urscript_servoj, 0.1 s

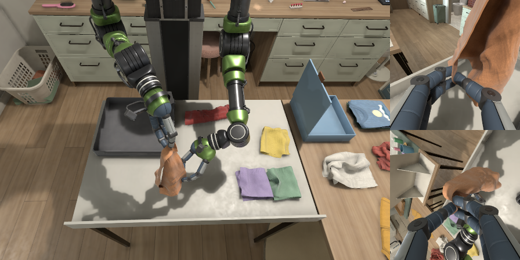R joints -25 -10 125 11 -42 162, 512 -8 332, 51 23 -83, -65 -52 -55, 0, tips 0 -7 145, 12 5 147, -12 5 146. L joints -1 -1 75 72 -79 5, 538 33 138, 67 -59 -45, -66 -75 0, 0, tips 0 5 145, 12 -6 147, -12 -4 147. Torso joints 801. Base. Camera 828 35 868, -55 5 -83, 4 100 3
servoj([-0.4292, -0.1753, 2.1875, 0.1968, -0.7399, 2.8354]) # right
rq_move(255) # right
set_thumb([0.000, -0.007, 0.145]) # right
set_index([0.012, 0.005, 0.147]) # right
set_middle([-0.012, 0.005, 0.146]) # right
servoj([-0.0091, -0.0109, 1.3136, 1.2512, -1.3819, 0.0954]) # left
rq_move(255) # left
set_thumb([0.000, 0.005, 0.145]) # left
set_index([0.012, -0.006, 0.147]) # left
set_middle([-0.012, -0.004, 0.147]) # left
set_torso([0.801])
set_base([0.000, 0.000, 0.0000])

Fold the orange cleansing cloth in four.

servoj([-0.4150, -0.1841, 2.1967, 0.2163, -0.7426, 2.8171]) # right
rq_move(254) # right
set_thumb([0.000, 0.010, 0.137]) # right
set_index([0.012, -0.009, 0.140]) # right
set_middle([-0.012, -0.007, 0.141]) # right
servoj([0.0002, -0.0365, 1.3736, 1.2044, -1.3809, 0.0997]) # left
set_thumb([0.000, -0.010, 0.137]) # left
set_index([0.012, 0.008, 0.140]) # left
set_middle([-0.012, 0.008, 0.140]) # left
set_base([0.000, 0.000, -0.0001])
